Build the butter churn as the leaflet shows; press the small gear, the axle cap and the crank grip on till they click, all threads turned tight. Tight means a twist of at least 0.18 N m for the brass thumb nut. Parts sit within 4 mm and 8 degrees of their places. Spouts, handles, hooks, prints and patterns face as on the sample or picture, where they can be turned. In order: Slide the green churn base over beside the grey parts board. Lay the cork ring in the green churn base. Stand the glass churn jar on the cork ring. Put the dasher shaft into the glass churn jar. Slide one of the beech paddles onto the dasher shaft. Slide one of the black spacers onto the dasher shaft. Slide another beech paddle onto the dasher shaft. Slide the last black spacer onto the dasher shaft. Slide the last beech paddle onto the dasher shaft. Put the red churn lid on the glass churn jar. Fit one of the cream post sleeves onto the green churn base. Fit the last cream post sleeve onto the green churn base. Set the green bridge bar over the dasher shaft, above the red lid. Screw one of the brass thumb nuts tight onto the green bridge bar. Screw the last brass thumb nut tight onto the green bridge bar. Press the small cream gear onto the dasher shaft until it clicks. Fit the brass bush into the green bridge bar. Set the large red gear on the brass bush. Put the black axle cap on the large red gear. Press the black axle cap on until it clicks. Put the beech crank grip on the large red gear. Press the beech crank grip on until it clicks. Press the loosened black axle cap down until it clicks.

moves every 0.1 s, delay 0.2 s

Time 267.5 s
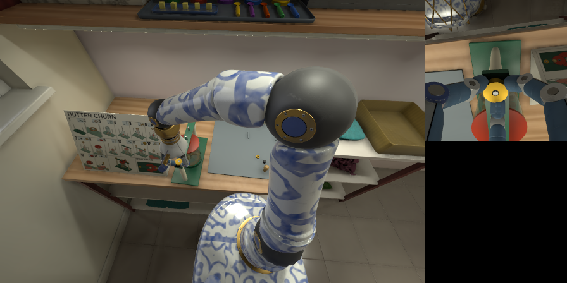C555 R474637325499600500447500585021t500481646i516510646m485511646e535535286

R502498499499547500500
R501498499499528499500
R501498499500509499500
hold
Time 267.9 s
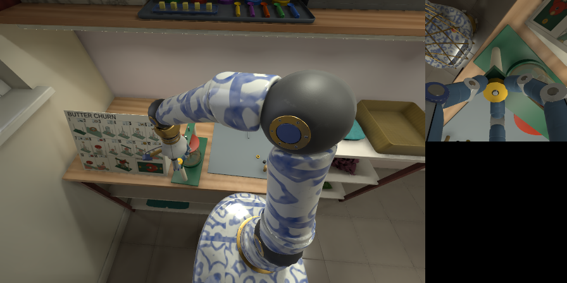C555 R474637325499600499499501600021t500481646i516509646m485511646e533535284

R502498499500500500500
Rt501513494i484492491m516485489
Rt501520490i475487484m524481482
R501498499500501500500t501522488i474487482m525480480
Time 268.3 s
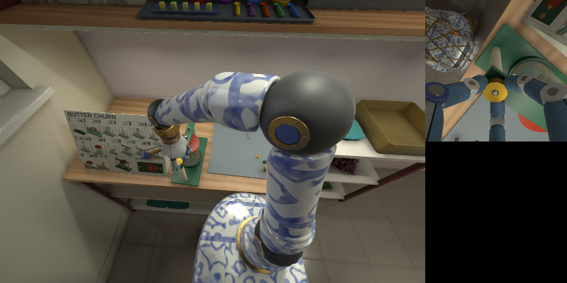C555 R474637325499600500500500600021t500481646i516509646m485511646e533535284

R501498499500509500500
R501498498499518500500
R501498498499523499500t501522488i475487483
R501498499500524499500
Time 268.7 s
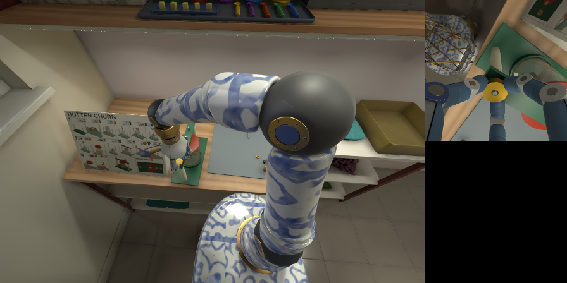C555 R474638325498600499515501599020t500481646i515509645m486511646e533535283

R501498498500523500500
R501498498500523500500
R501498498500524500500
R501498498500524500500
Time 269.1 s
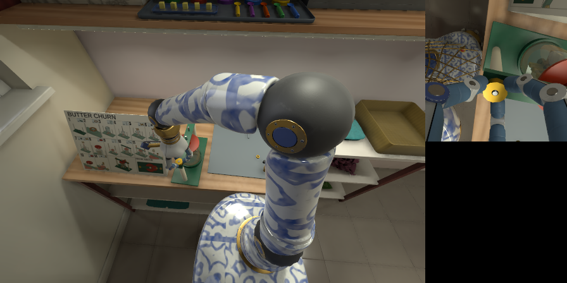C555 R474638325499600500550501587020t500481646i515509645m486511646e532534282

R501498498499523499500
R500498498499523499500
R500498498500524500500
R500498498500522500500t501522488m524479480
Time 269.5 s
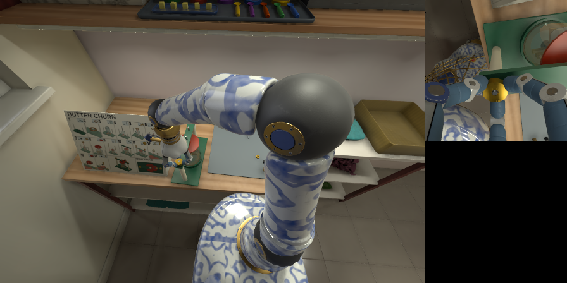C555 R474638325499600499581501559020t500481646i515509645m486511646e531534282

R500498498500513500500
R500498499500504500500
hold
hold
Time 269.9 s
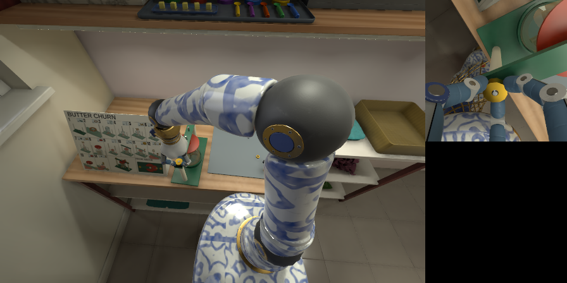C555 R474638325498600500590501544020t500481646i515509645m486511646e531534281

R500498498499510500500t501524486i473485480m526477477
R500498498499520499500t501524486m527477477
R500498498500523499500t501525486i472485480
R500498498500523500500t501525486
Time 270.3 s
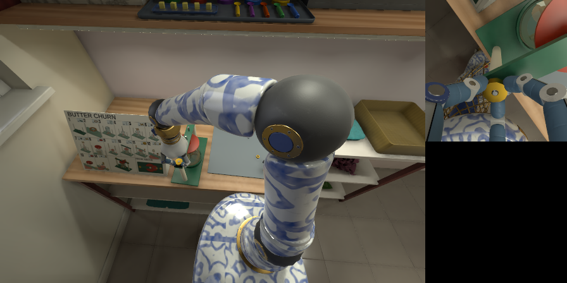C555 R474638325499600499595501530020t500481646i515509645m486511646e531534281

R500497499500523500500
R499497499500523500500
R499498499500523500500
R500498499500523500500t501525486m526475477
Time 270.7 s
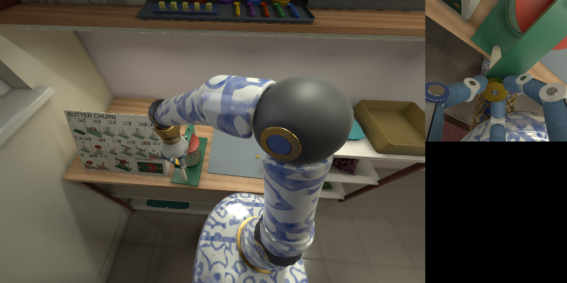C555 R474638325499600500600501490020t500481646i515508645m486511646e530534280

R499497499499523499500
R499497499499522499500
R499498499500513500500
Rt501525486i470488480m524474477
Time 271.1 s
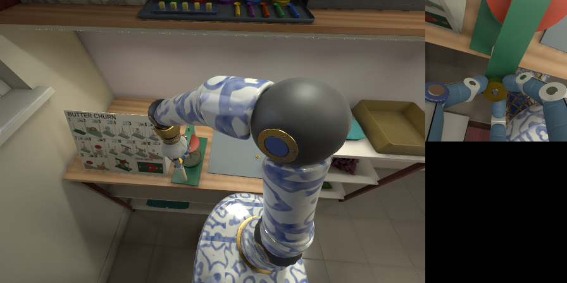C555 R474638325499600499592500461020t500481646i516507645m487512646e530534280

R500497500500501500500
Rt501525485m523473477
Rt501519490i477490486m521481483
Rt500507497i491497496m507492496
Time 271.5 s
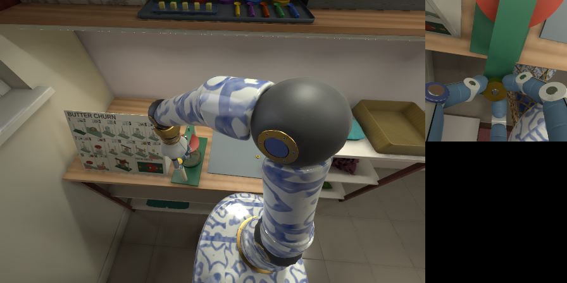C555 R475638325499600499591501458020t500481646i516507645m488512646e530534280

R499498500500498500500t500499500i501500500m499500500
R499498500500493500500t500499500i501500500m499500500
R499498500500486500500t500498500i501500500m499500500
R500499500500472500500t500498500i501500499m499500499
R500500500500458501500t500496500i503501499m495501499
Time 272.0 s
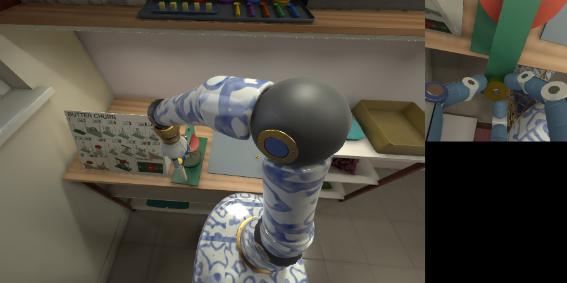C555 R474637325499600499594501465025t500479646i519509646m486514647e530534280

R500500500500452501500t500496500i503503499m492501499
R501500500501451500500i503503501m492500500e505501506
R501500500501451500500m496499501
R500500500500452500500i500501501
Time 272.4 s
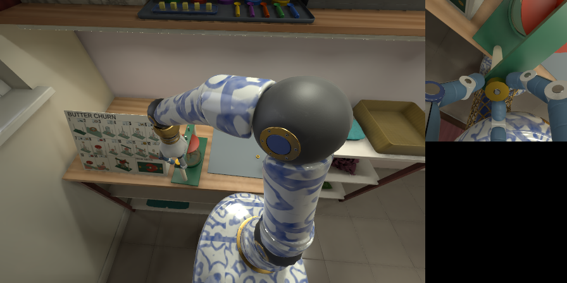C555 R474637325499600499596501528033t500475646i522511645m480514646e531534281

R500500500500452500500
R500500500500454501500t500502500i497500500m502499500
R500500500500465501500t500507500i495498500m507496500
R500500500500479500500m504497500
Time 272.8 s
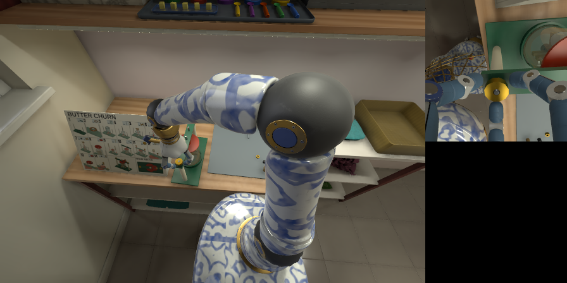C555 R474637325499600500545501589035t500475646i522513647m477513647e533534283

R500500500500491500500i496497500m505497500
Rt500499500i496497500m505497500
Rt500501500i499499499m502499499
R500500500500502500500t500511495i487492493m514492492
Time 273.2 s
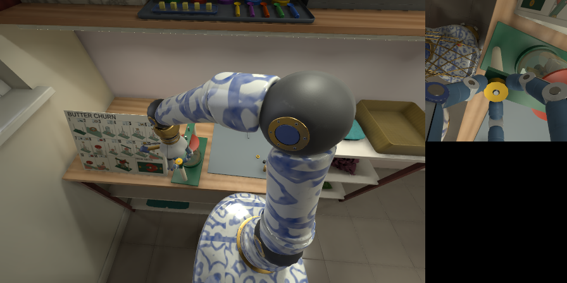C555 R474637325499600500527501596025t500480646i518511647m482510647e533535283

R500500500500511500500t500521489i475486483m526485482
R500499500499521500500t500526485i468482476m532481475
R500499500500525500500
R500499500500526499500m528479477
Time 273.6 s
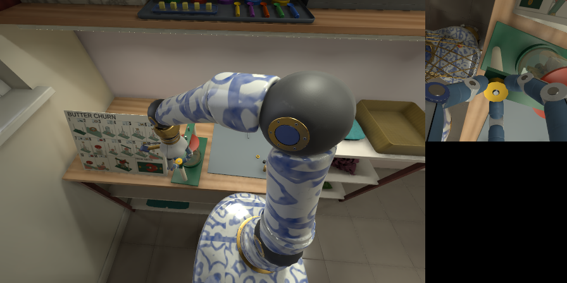C555 R474638325499600499542502591020t500482645i517508646m486511646e533535283

R499498500500526500500i467486477m526477478
R499498500500526500500i466488477m523476479
R499498500500526500500
R499498501500526500500i465489477m522474479
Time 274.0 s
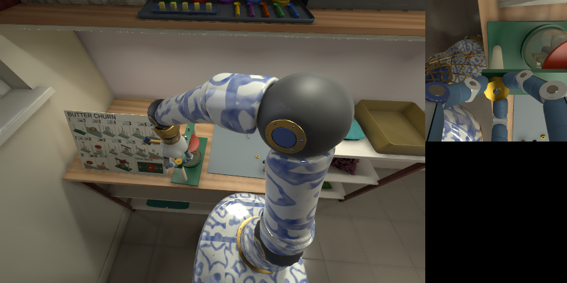C555 R474638325499600499574502568020t500482646i519506646m489513645e532534282

R499498501500526500500
R499498501500524499500i464491477m521473479
R499498502500516499500
Rt501525485i461494476m520474479
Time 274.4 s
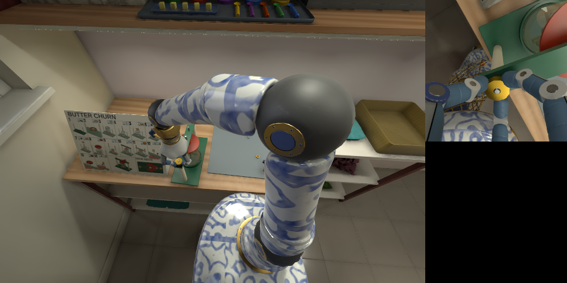C555 R474638324499600499593501536020t500482645i521504646m489512645e531534282

hold
Rt501525485i460495476m520473479
R500499503501500501500t501519490i468493482m519480485
R500499503501493501500t500507497i489497496m506493496
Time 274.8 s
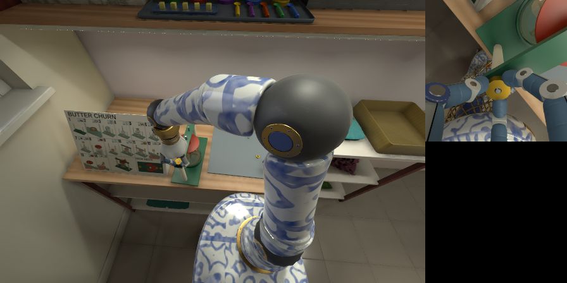C555 R474638324499600499595501532020t500483645i520505646m488511645e531534282

R500498503500488500500t500499500i501500500m500501500
R499499503500491500500t500499500i501500500m500501500
Rt500499500i501500500m500501500
Rt500498500i502501500m500501499
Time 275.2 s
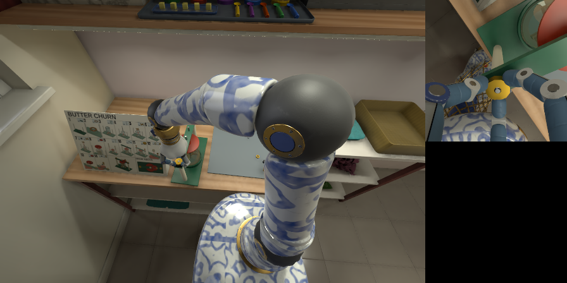C555 R474637324499600499590501544025t500480646i522505646m485513646e531534282

Rt500495500i504503500m496503499
R501500501t500492500i503506500m492503500
Rt500494500i501506500m491502500
Rt500499500i497504500m496498501
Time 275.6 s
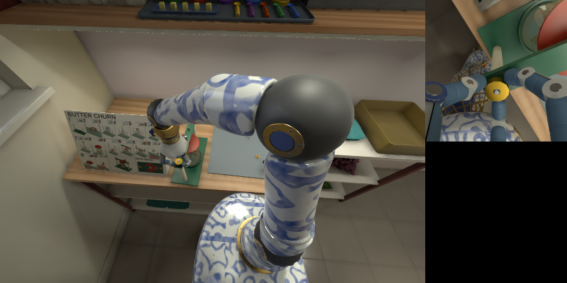C555 R474637325499600500590501544034t500475646i525508646m481515646e531534282

R501493500t500503499i494500499m503496499
R502484501t500512496i484493494m516490494
R508481506500504500500t500502501i499500501m502498501
R518483514500510500500t500505499i492496497m507496498
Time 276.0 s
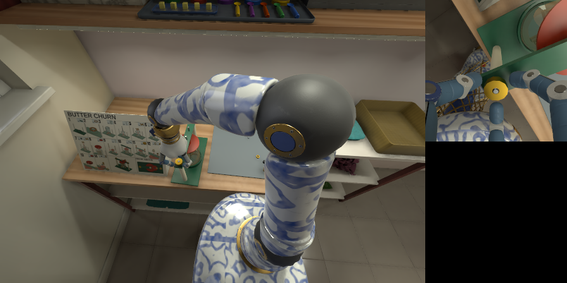C555 R474635325499600500590501544033t500475646i521511646m479513646e532534280

R528492522500515499500t500496502i506504503m494503503
R535502528500518499500i505503502
R538509530500517500500
R540512531500514500500
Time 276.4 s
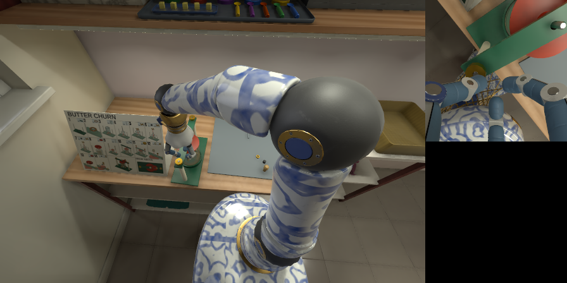C555 R484630332499600500596501528024t500478645i516510645m483510645e536533279

R539512531500513499500
R538513531500512499500
R539514531501511499500
R540514530501511500500
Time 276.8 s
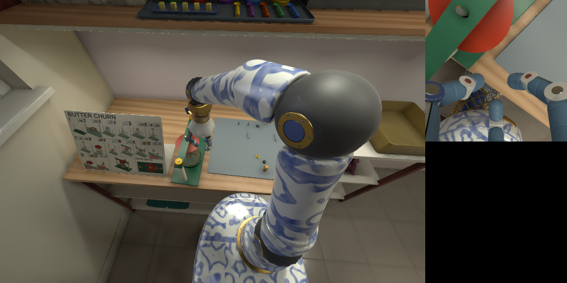C555 R501635346499600499600501506031t500476646i520512647m480512647e538534285

R539514530501512500500
R538514531501512499500
R538514531500512499500
R539514531501513499500
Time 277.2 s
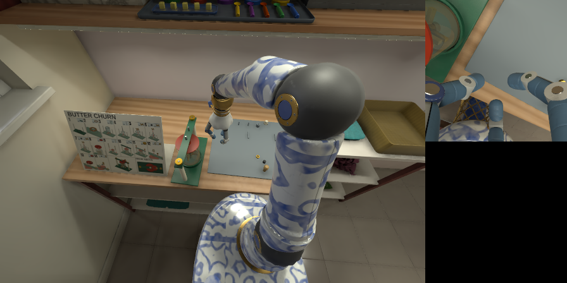C555 R519642360499600500599501488031t500476646i521512647m480512647e541538294

R538514530501513499500
R537514530501514500500e513515525
R538515531501515500500
R539515531501516499500
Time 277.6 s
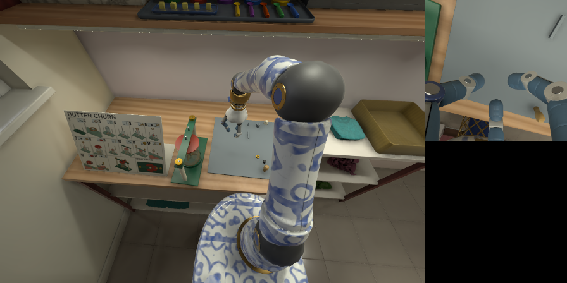C555 R537648373500600500595500468031t500476646i521512647m480512647e546544305

R537515530501515499500
R537515530501513500500
R538515531501511500500
R539514531500509499500
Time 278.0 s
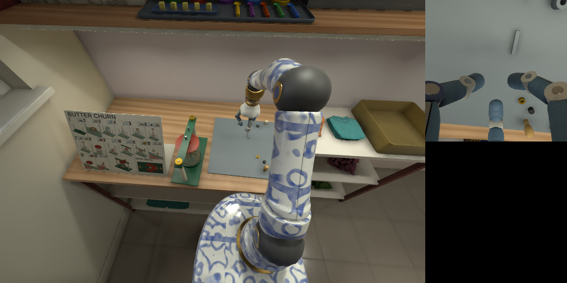C555 R556656389500600500584500445031t500476646i521512647m480512647e551553317

R538514530501506499500
R538514530501503500500
R538514530501502500500
R538515529
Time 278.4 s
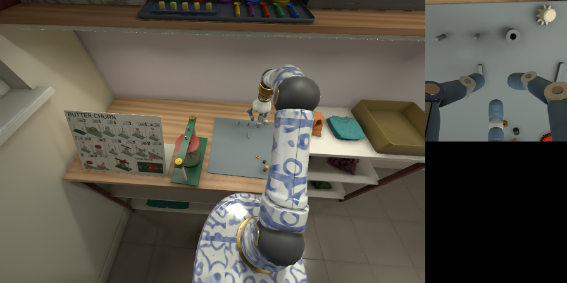C555 R572662400501600500578499437031t500476646i521512647m480512647e559568328

R531513525
R522509519
R513505511
R505502504
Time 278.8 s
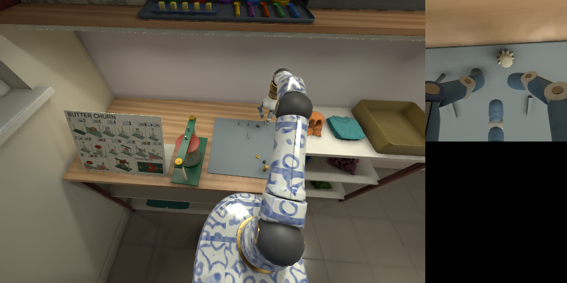C555 R588668412500600500577499436031t500476646i521512647m480512647e566586336

hold
hold
hold
R500501500
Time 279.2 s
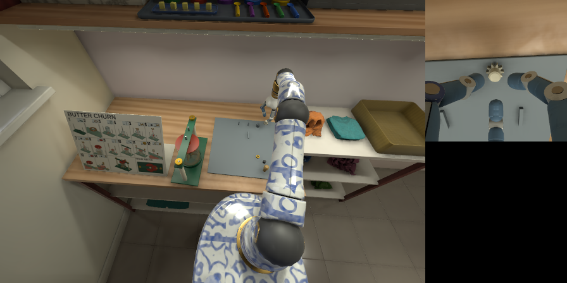C555 R589669414501600500577500436031t500476646i521512647m480512647e567588337

R499510500
R499519500
R499520500
R499516500
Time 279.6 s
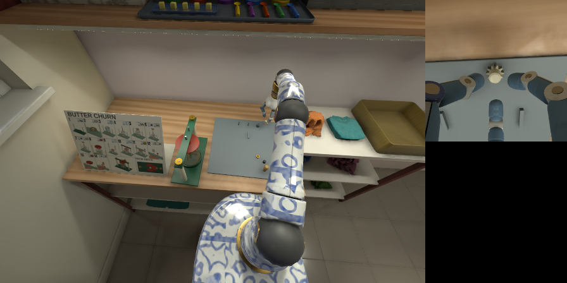C555 R589672413501600500577500436031t500476646i521512647m480512647e567590337

R500508500
hold
hold
Rt500502500i498499500m502499500
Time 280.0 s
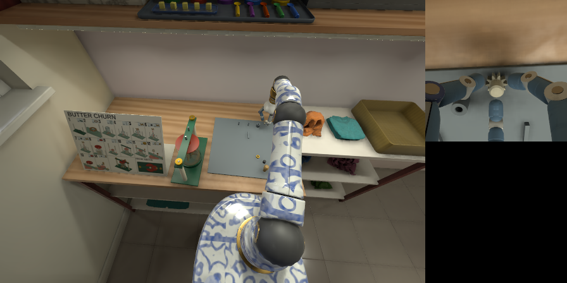C555 R589678414501600500577500436031t500476646i521512647m480512647e567592338

R500500500t500508500i493496500m507496500
Rt500505500i497498499m503498499
Rt500504499i494496498m506497498
Rt500501500i498499500m502499500
Rt500504501i497498501m503499501
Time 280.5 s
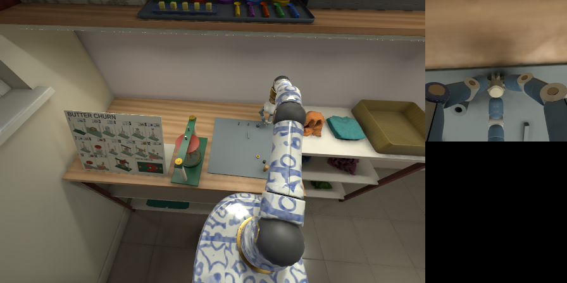C555 R589678414501600500577500436020t500482646i516509646m484509646e567592338

Rt500503501i497499501m502499501
Rt500501500i499500500m501500500
Rt500503498i495497497m505497497
Rt500507496i491495495m509494495
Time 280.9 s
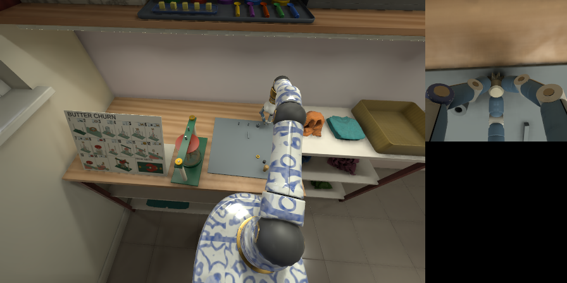C555 R589677414501600500577500436015t500485647i513508647m486508647e567592338

R500499500t500508496i490494494m511494494
R500494500m510494495
R500489500
R500486500
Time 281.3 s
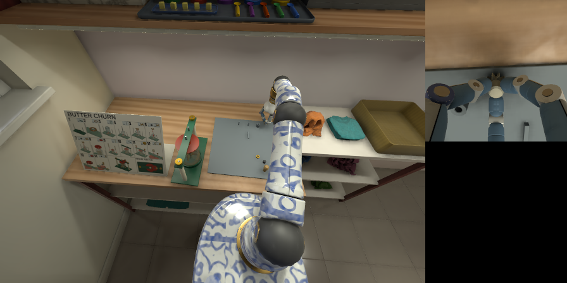C555 R589677414501600500577500436012t500486646i512507646m488507646e567592338

R500486500
R500491499
hold
hold
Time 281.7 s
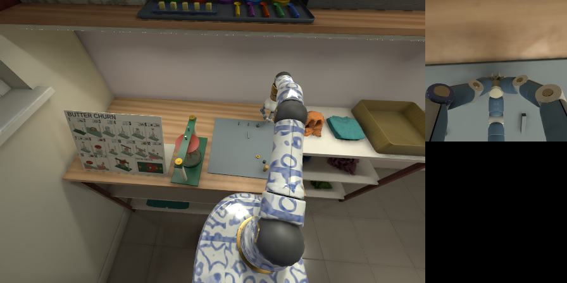C555 R589671413501600500577500436012t500486646i512507646m488507646e566589337

hold
R491495495
R481490489
R469485482500499500500
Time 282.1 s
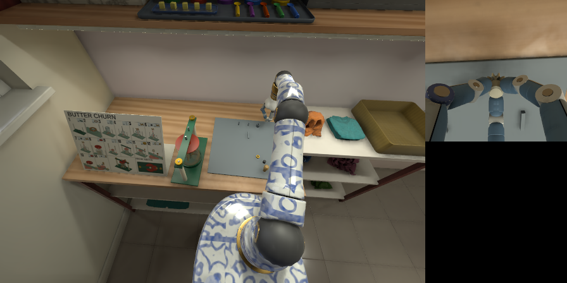C555 R587671412501600500577500436012t500486646i512507646m488507646e565587336

R462482478500498500500e484457482
R458479476500496501500e483459480
R458479475499493501500e481464479
R458480475499488501500e483468478
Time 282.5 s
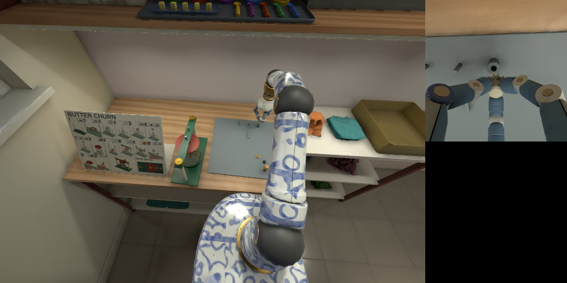C555 R569662402500600501580501440012t500486646i512507646m488507646e558568329

R457479475500483501500e485471477
R457479475500477501500e488474477
R457480475499472501500
R458480475499469501500
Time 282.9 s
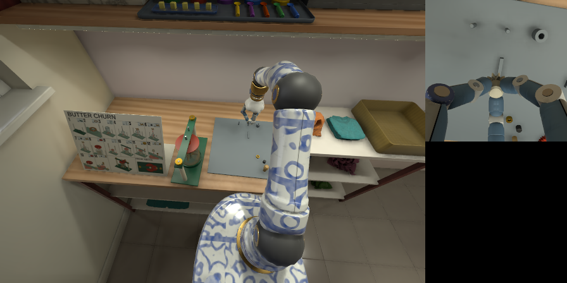C555 R552654393499600502592501461012t500486646i512507646m488507646e551555318

R458480475499469502500
R458480475499469502500
R458479475499469502500
R457479475499471501500
